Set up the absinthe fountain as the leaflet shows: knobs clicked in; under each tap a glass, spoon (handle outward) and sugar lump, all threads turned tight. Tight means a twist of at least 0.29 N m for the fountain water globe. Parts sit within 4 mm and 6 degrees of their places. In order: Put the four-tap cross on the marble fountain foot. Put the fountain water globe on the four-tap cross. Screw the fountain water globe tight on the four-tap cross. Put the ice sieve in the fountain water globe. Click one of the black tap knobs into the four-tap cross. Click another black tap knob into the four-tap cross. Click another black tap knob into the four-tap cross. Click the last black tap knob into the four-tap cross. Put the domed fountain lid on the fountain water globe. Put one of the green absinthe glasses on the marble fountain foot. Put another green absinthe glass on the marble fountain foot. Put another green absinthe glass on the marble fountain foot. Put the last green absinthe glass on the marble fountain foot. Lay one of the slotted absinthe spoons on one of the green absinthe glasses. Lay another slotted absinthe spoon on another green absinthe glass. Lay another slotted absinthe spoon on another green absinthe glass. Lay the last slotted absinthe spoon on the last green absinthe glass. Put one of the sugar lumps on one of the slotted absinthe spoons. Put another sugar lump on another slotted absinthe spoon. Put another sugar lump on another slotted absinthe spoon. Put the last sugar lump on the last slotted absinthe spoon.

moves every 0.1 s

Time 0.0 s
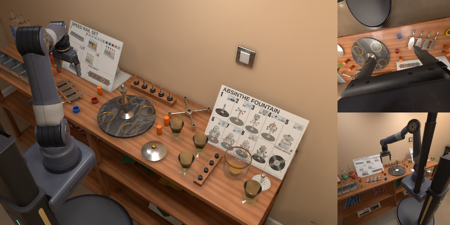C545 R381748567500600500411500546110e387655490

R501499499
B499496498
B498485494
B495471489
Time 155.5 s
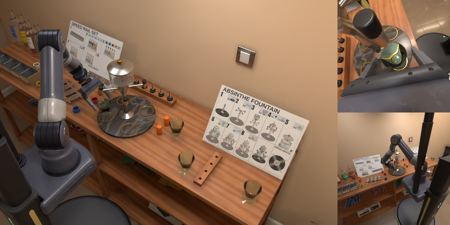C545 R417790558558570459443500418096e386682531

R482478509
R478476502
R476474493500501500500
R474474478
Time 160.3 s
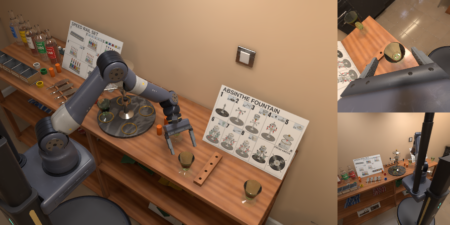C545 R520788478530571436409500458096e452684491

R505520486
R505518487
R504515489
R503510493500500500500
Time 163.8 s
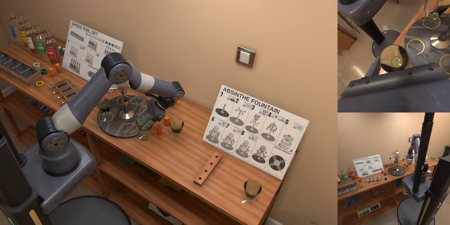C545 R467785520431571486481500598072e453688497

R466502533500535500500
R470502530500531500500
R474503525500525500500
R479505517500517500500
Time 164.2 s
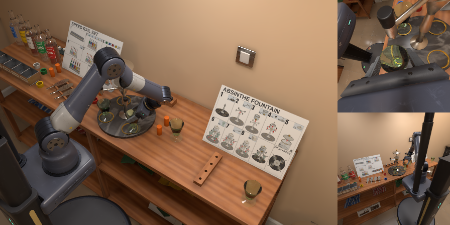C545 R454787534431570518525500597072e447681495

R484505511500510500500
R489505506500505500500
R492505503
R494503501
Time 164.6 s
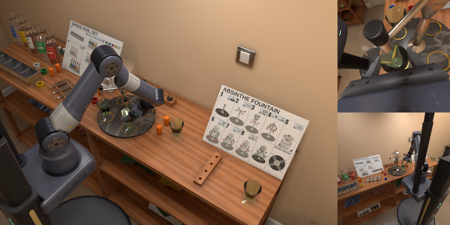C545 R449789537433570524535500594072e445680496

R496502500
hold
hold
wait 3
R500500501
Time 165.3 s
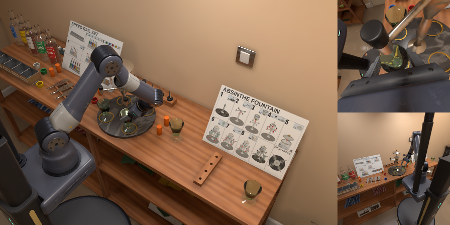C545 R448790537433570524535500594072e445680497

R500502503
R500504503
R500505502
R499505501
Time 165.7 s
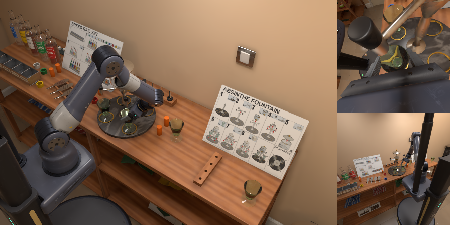C545 R448792539433570524535500594072e446682498

R499504500
hold
R500500499500500500524
hold
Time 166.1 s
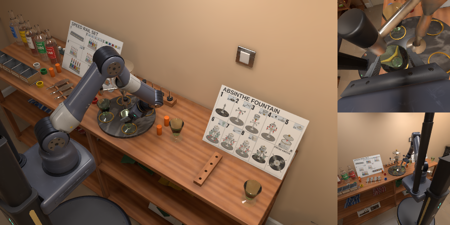C545 R448793539433570524534500594073e447683499

hold
hold
hold
hold
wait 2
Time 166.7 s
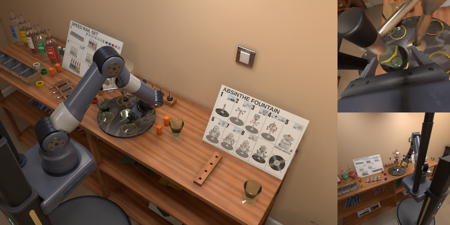C545 R448793539433570524534500594096e447683499

R505493497
R511487495
R516482493
R520480492500501500500
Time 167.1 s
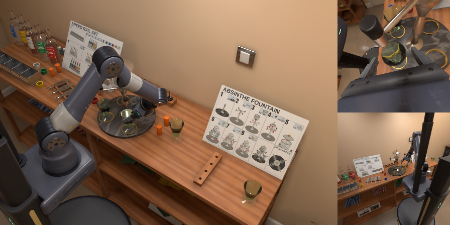C545 R453788537433570524535500594096e447681496

R526481491500504500500
R532483490500508499500
R539489488500514499500
R546495487500519499500
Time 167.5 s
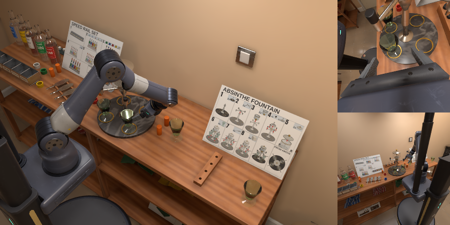C545 R469782532439571535549500587096e449680489

R554501485499524499500
R559503484499527499500
R561505483500527499500
R559505484501524499500
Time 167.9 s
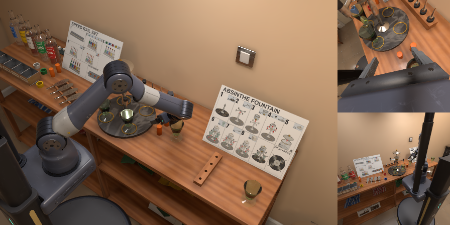C545 R495783525457572555579500562096e457685479

R552504486501520500500
R544503488501516500500
R532503491501512500500
R520502494501508500500
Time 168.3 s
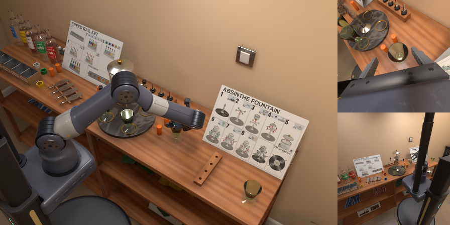C545 R512785521469571564590500543096e463692473

R509500497
hold
hold
hold
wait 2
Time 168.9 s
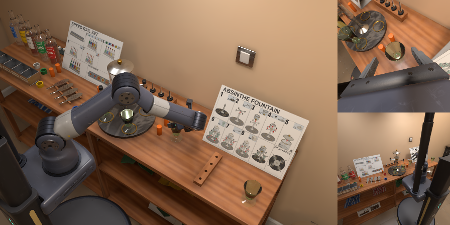C545 R514785520470570564591500542096e464693472

R497507506
R494515511
R493519514
R494519514
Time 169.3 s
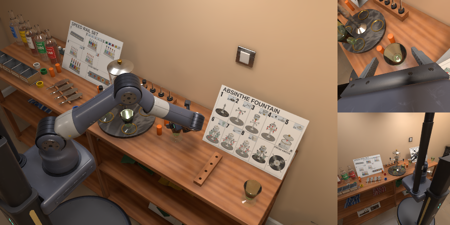C545 R512791525470570564591500542096e465695475

R494518513
R494515510
R496510507
R497506504
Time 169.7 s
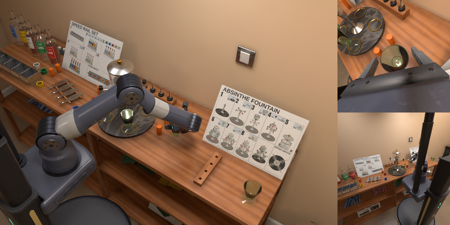C545 R510797529470570564591500542096e467699478

R498503502
hold
hold
R499498499500500500468
hold
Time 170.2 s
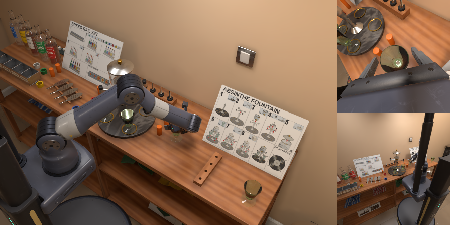C545 R510798530470570564591500542096e467699478

R500499500
hold
hold
hold
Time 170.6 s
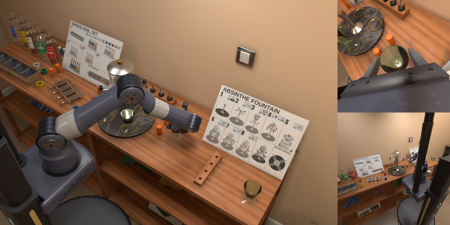C545 R510798530470570564591500542076e467699478

hold
hold
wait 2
R499491499
R499483500
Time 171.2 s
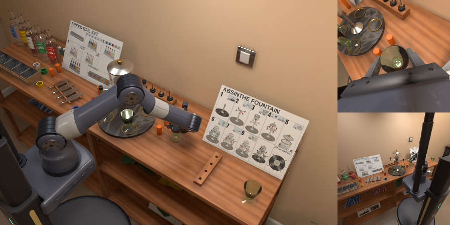C545 R510797530470570564591500542073e466698478

R497475502
R493470506500499500500
R485469513500497500500
R478471521500495500500
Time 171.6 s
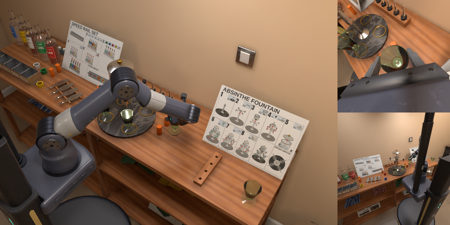C545 R507785533469571564590500544073e461691479

R469477530500494500500
R463484536500492500500
R458491541500491500500
R457498543500491500500
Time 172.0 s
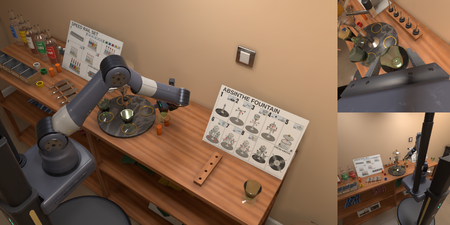C545 R491778548462571559584500554073e453684488

R459506541501492500500
R462512538501493500500
R469516532500494500500
R476517524500496500500
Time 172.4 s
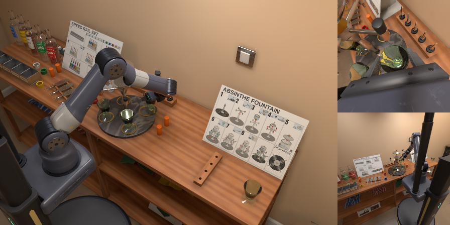C545 R475783565456571555578500563073e448685499

R483515518
R488511512
R492508507
R495505505500499500500
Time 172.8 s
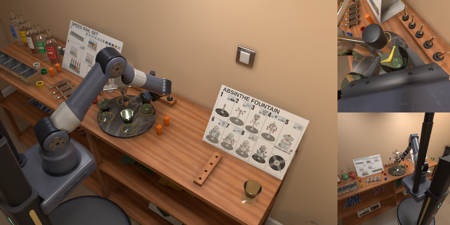C545 R469789571455571554577500564073e448688504

R497502503
R498500501
hold
R499499499
hold
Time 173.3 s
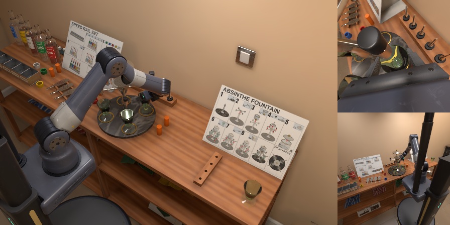C545 R469790572454571554577500564073e448688505

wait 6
R500500498
R500502498
R499505498
R499505498
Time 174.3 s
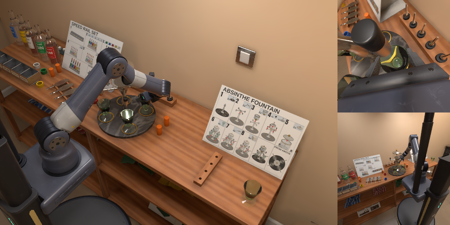C545 R469792572454571554577500564073e448689505

R500504498
R500502499
hold
R499499499500500500523
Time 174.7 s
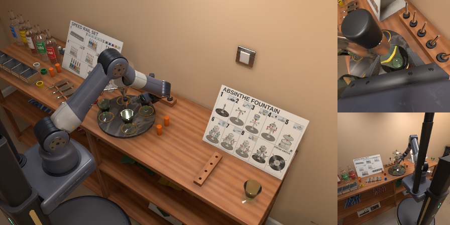C545 R469793572454571554577500564073e449690506

hold
hold
hold
hold
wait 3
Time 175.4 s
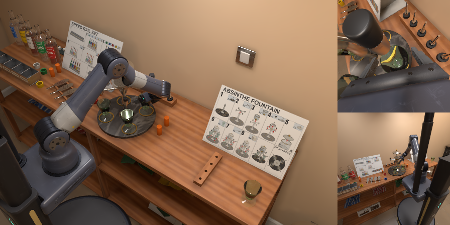C545 R469793572454571554577500564096e449690506

R504493495
R508487490
R511481485
R513479482500499500500
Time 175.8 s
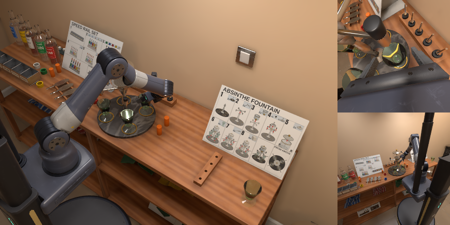C545 R473787567454571554576500564096e449687502

R515478477499495499500
R517480473499490499500
R519484467498483498500
R520488461498477497500
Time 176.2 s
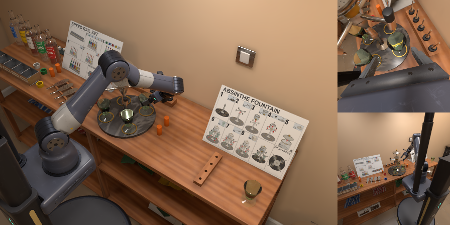C545 R481779554447573543562500578096e451686497

R521491457497472496500
R523493454497468496500
R524494452498466495500
R525494452498465495500
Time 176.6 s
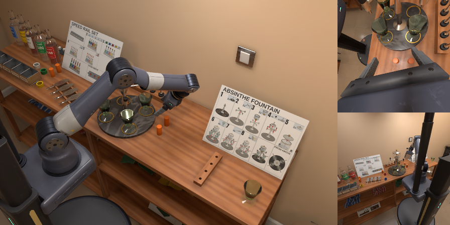C545 R491776534439579512519499598096e458693494

R526493452499465495500
R526495453499466495500
R529496453500465496500
R532498453500464498500
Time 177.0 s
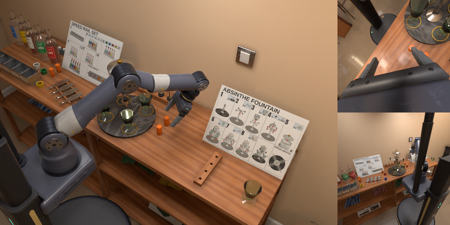C545 R504774514446582482468500595096e462698493

R535501454500464499500
R537503456499465500500
R539505457498465502500
R541506456497464502500
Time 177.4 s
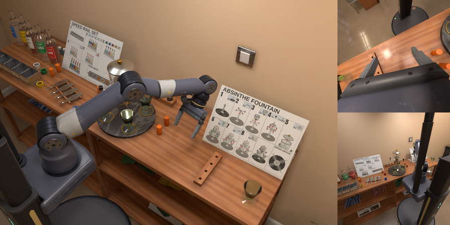C545 R521776494461581457425499566096e467706491

R542506457496465501500
R542506458496465501500
R543507458497464501500
R544506459497464501500
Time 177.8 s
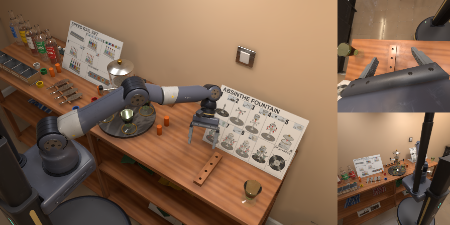C545 R540779476487578439402500520096e470710488

R545505460496464500500
R544506461496464499500
R544505462497465499500
R544506463497465499500
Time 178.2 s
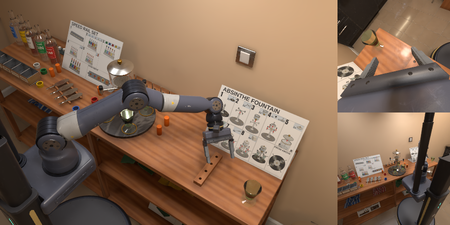C545 R559781459520575437405499469096e470707480

R544506465497465498500
R543506466497465497500
R538505470498468497500
R531504475499473498500
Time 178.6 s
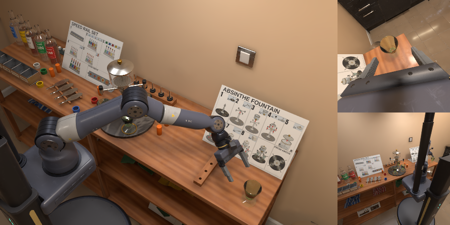C545 R577784444549572451430500429096e471706469

R522503483499481498500
R514502490499487498500
R506500496
R501499499
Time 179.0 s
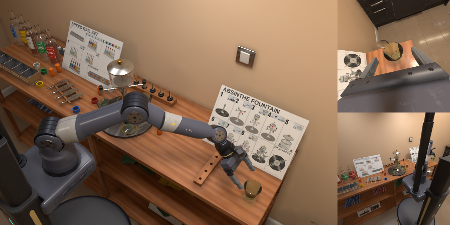C545 R583784440557571459442500419096e472707463

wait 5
R499499501
hold
R499499501
hold
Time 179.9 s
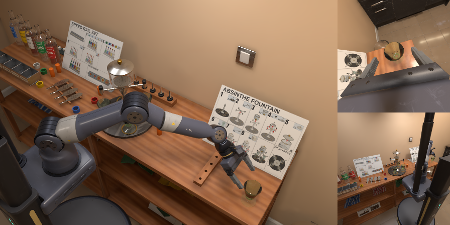C545 R583784441558571459442500419096e472707463

hold
R504506497
R509514494
R512520492
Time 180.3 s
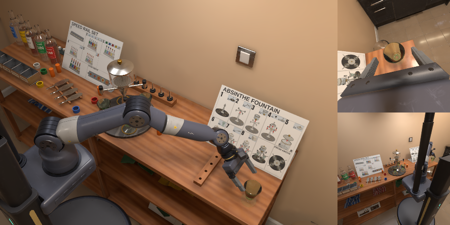C545 R586789439558571459442500419096e474712462

R513521492
R511518492
R509515493
R506510495
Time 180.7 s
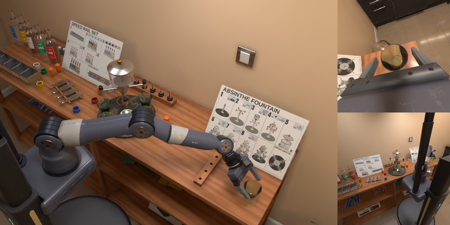C545 R591797436557571459442500419096e478724461

R503506497
R501501499
hold
hold
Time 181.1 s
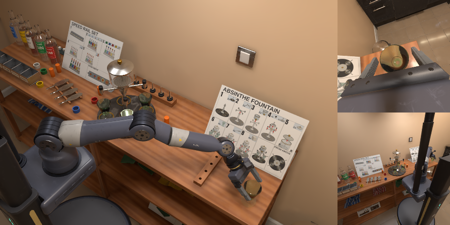C545 R592798435558571459442500419096e478728460

R499499500500499500468
hold
R498499500
hold
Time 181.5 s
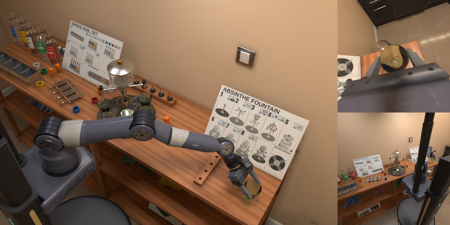C545 R591798435558571459443500418074e478727460

hold
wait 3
R499490500
R498481501
R494472502
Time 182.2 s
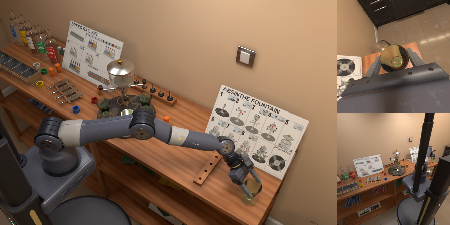C545 R591794435558571459442500418073e478724460

R488468504
R477466507
R465467511501499500500
R455467514500498500500
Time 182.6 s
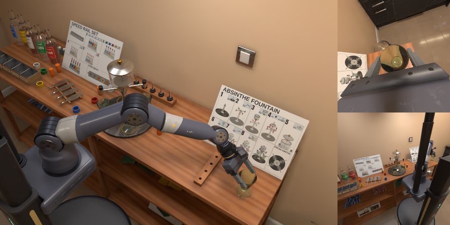C545 R582781439558571460443500418073e471704462

R447467516500498500500
R442468517
R442468518500499501500
R442468518500498501500
